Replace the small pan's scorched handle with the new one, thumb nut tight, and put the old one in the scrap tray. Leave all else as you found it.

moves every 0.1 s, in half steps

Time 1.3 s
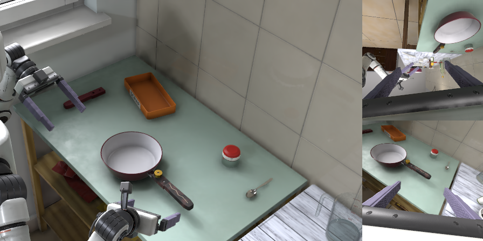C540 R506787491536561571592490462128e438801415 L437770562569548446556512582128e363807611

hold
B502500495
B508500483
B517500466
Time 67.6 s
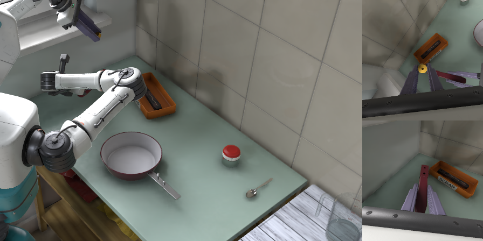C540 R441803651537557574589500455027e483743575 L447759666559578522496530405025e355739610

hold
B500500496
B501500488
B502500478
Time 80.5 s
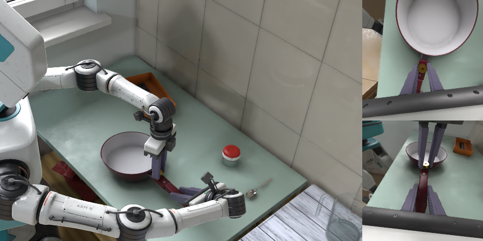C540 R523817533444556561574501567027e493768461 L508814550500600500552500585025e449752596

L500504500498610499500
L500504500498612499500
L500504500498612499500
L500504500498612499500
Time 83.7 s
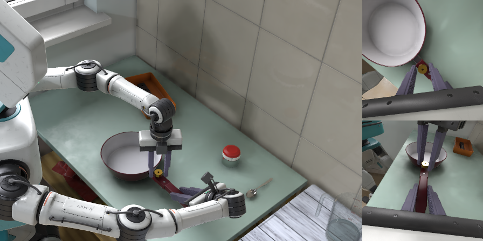C540 R523817534444556561574501567027e493768461 L508814551500600500597500524036e449753597

L500500500498390499500
L500500500498390499500
L500500500500388500500
L501500498500388500500
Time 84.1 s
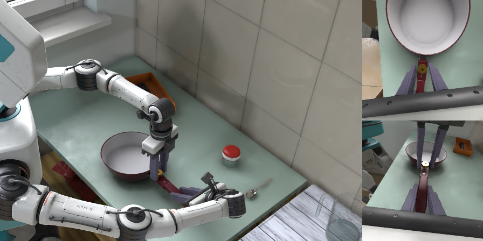C540 R523817533444556561574501567027e493768461 L508814551500600500548500588036e449753597

L500500500500390500500
L500500500500390500500
L500500500500388500500
L500500500500388500500
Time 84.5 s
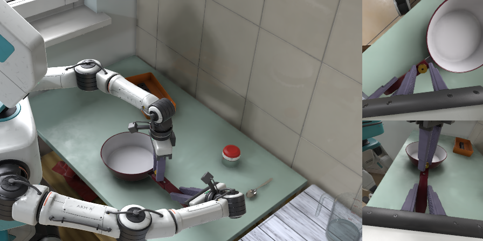C540 R523817533444556561574501567027e493768461 L508814551500600500466500594036e449752597

L500500500500390500500
L500500500500390500500
L500500500499388502500e501506498
L500502500499388502500
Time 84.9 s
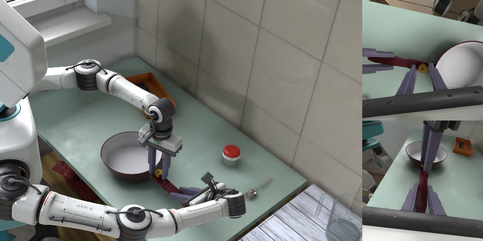C540 R523817533444556561574501567027e493768461 L508814551500600500408500538036e449753597

L500502500500390500500
L500500500500390500500
L500500500500388500500
L500500500500396500500
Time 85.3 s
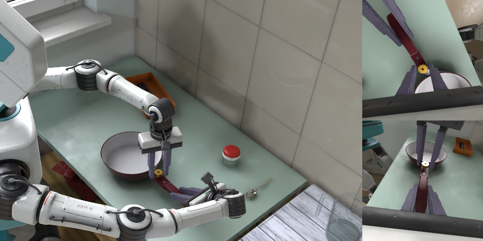C540 R523817533444556561574501567027e493768461 L508814551500600500409500458036e449753597

L500500500500436500500
hold
hold
L500500500499500502464
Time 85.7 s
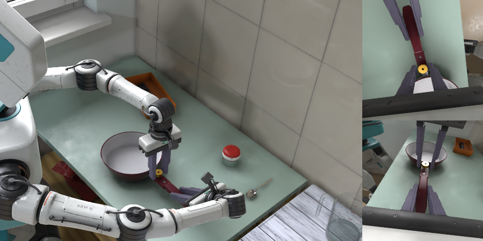C540 R523817533444556561574501567027e493768461 L508814551500600500419500442036e449753597

hold
L500500500500500500500
L500500500
hold
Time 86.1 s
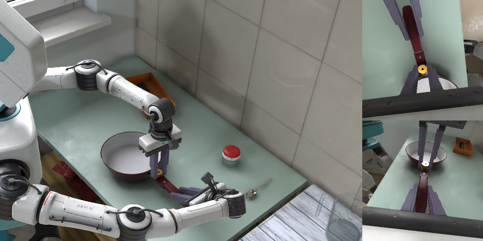C540 R523817534444556561574501567027e493768461 L508814551500600500419500441024e449753597

hold
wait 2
L500500500500546500500
L500500500500594500500
L500500500500610500500
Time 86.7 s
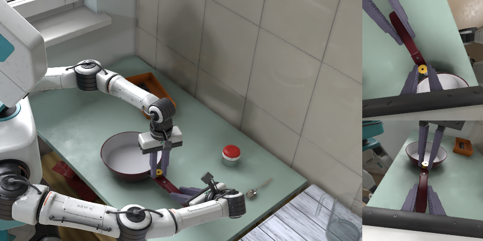C540 R523817534444556561574501567027e493768461 L508814551500600500404500472024e449753597

L500500500501610498500
L500500500501610498500
L500500500500612500500
L500500500500612500500
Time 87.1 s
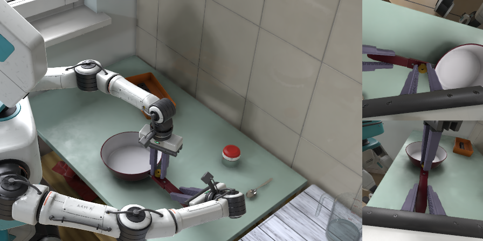C540 R523817533444556561574501567027e493768461 L508814551499600500415500552024e449753597

L500500500499612497500
L500500500499612497500
R500502500498500499500 L500502500498610499500
L500502500498610499500
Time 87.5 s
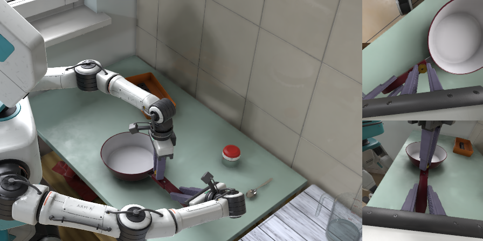C540 R523817534444556561574501567027e493768461 L508814551499600500482500598024e449753596

L500502500499612497500
L500502500498612499500
L500502500498610499500
L500502500498610499500
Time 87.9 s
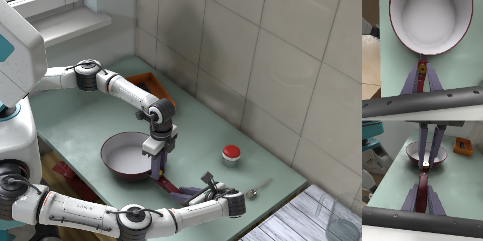C540 R523817533444556561574501567027e493768461 L508814551500600500561500579024e449753597

L500502500500612500500
L500502500500612500500
L500502500499610502500
L500502500500610500500
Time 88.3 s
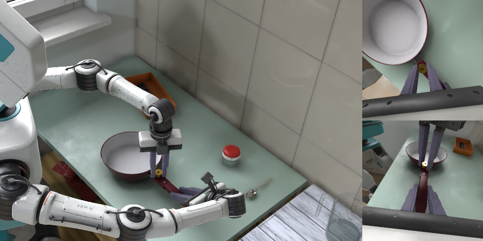C540 R523817533444556561574501567027e493768461 L508814550500600500600500508024e449753597

L500502500500612500500
L502502501500612500500
L502502501500612500500
L502502501500610500500
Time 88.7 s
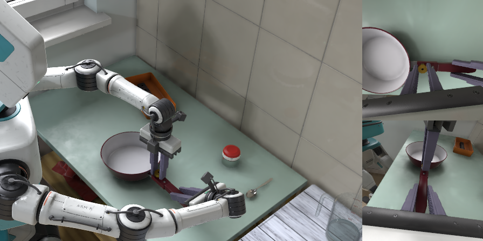C540 R523817533444556561574501567027e493768461 L508814551500600500572500431024e449753597

L500502500500610500500
L500502500500612500500
L500502500500612500500
L500502500500612500500
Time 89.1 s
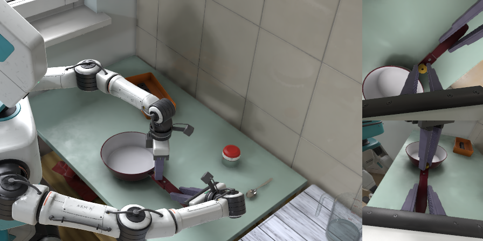C540 R523817533444556561574501567027e493768461 L508815551500600500497500400024e449753597

L500502500500604500512
L500502500500564500500
L500502500500522500500
hold
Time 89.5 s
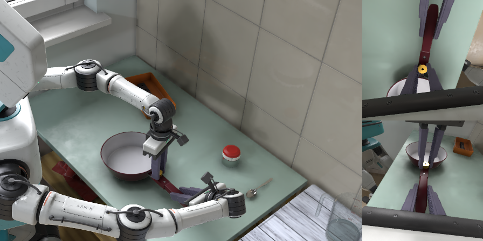C540 R523817533444556561574501567027e493768461 L508815551500600500450500413025e449753597

hold
hold
L502500501500492500500
L502500501500454500500
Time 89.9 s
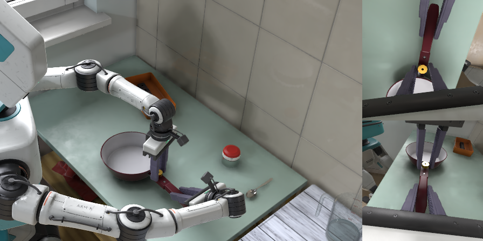C540 R523817533444556561574501567027e493768461 L508815551500600500452500412036e449753597

L500500500500412500500
L500498500500392500500
L500498500500390500500
L500500500500390500500
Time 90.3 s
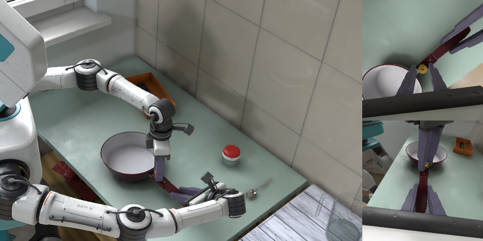C540 R523817534444556561574501567027e493768461 L508815551500600500523500403036e449752597

L500500500500388500500e499506502
L500500500500388500500
L500502500500390500500
L501500498500390500500
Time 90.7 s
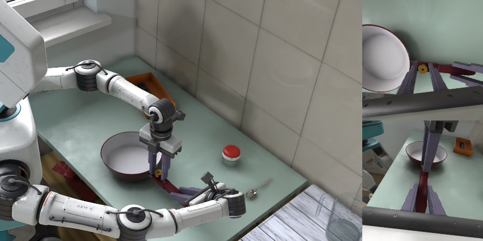C540 R523817534444556561574501567027e493768461 L508815551500600500588500452036e449753597

L501500498500388500500
L500500500500388500500
L499500502500388500500
L500500500500390500500
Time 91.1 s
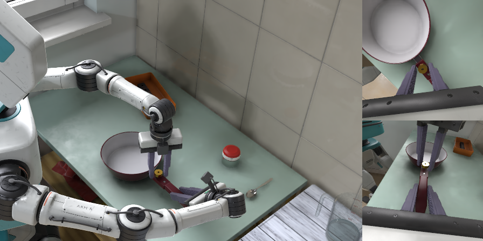C540 R523817534444556561574501567027e493768461 L508815551500600500594500533036e449753597

L500500500500390500500
L500500500500388500500
L502500501500388500500
L502500501500390500500
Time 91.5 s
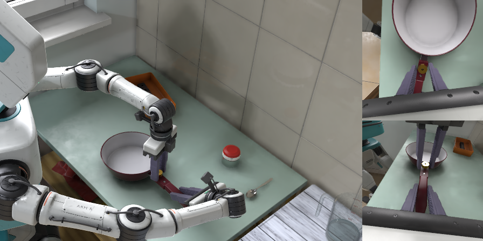C540 R523817534444556561574501567027e493768461 L508815551500600500538500592036e449753597

L500500500500390500500
L500500500500388500500
L500500500500388500500e499506502
Re503494503 L500500500500390500500
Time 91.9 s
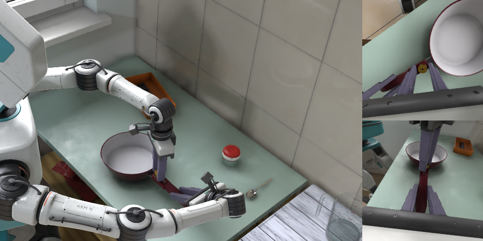C540 R523817533444556561574501567027e493768461 L508815551500600500457500590036e449753597

L500502500500390500500
L500500500500388500500
L498502499500388500500
L500500500500390500500
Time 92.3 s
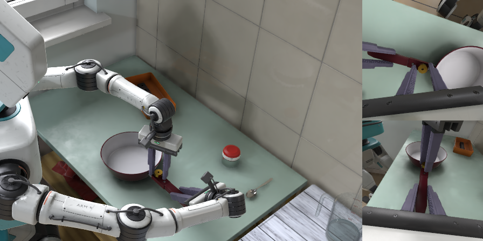C540 R523817534444556561574501567027e493767461 L508815551501600500404501529036e449753597

L500500500499390502500
L500500500499388502500
L500500500500396500500e504508495
L500500500500436500500
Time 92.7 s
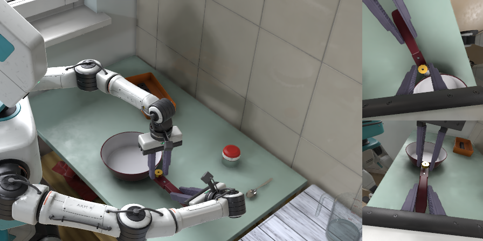C540 R523817534444556561574501567027e493767461 L508815551500600500413500450036e449753597

L498502499500478500500
L500500500
L500500500500500500464
hold
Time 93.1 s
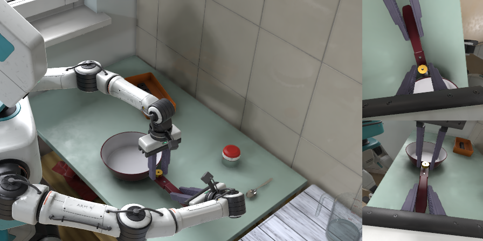C540 R523817534444556561574501567027e493767461 L508815551501600500419500441036e449754597

hold
hold
hold
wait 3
L500500500500546500500
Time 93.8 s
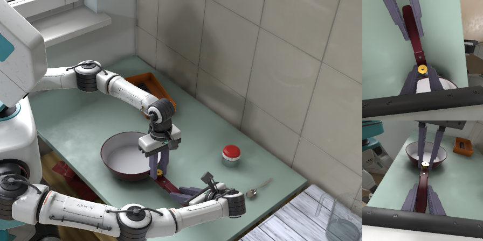C540 R523817533444556561574501567027e493767461 L508815551501600500419500441025e449754597

L500500500500594500500
L500500500500610500500
L500500500500610500500
L500500500500610500500
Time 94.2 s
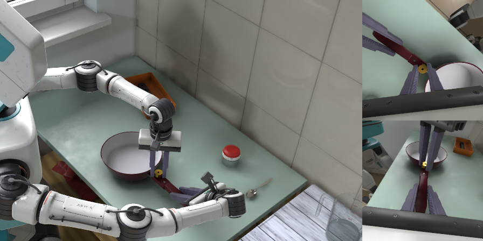C540 R523817533444556561574501567027e493767461 L508815551500600499401500513025e449754597

L500500500500612500500
L500500500500612500500
L500500500501612498500
L500500500501610498500
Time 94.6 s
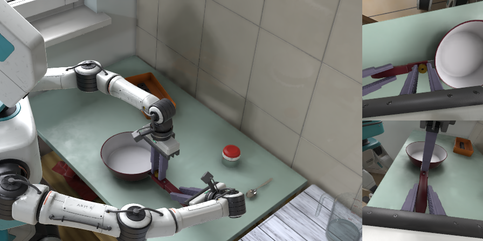C540 R523817533444556561574501567027e493767461 L508815551500600500444500583025e449753597

L500500500500610500500
L500500500500612500500
L500500500499612497500
L500500500498610499500
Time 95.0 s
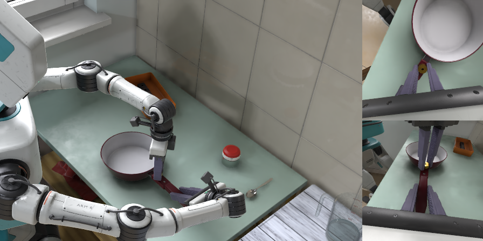C540 R523817533444556561574501567027e493767461 L508815551500600500523500597026e449753597

L500502500498610499500
L500502500500612500500
L500502500500612500500
L500502500498612499500
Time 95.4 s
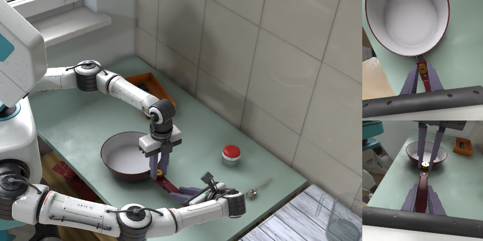C540 R523817533444556561574501567027e493767461 L508815550500600500588500548025e449753596

L502500501498610499500
L502502501498610499500
L502502501498612499500
L502502501498612499500
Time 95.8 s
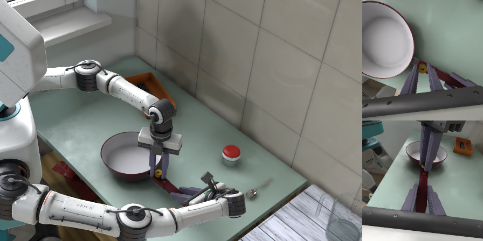C540 R523817533444556561574501567027e493767461 L508815550500600500594500466025e449753597

L502502501498610499500
L502502501498610499500
L502502501498612499500
L502502501498612499500
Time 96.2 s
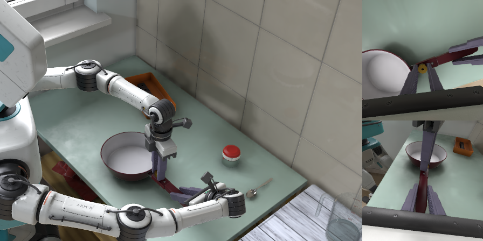C540 R523817533444556561574501567027e493767461 L508815551500600500538500408025e449753597

L500502500498610499500
L500502500498610499500
L500502500500604500511
L500502500500566500500
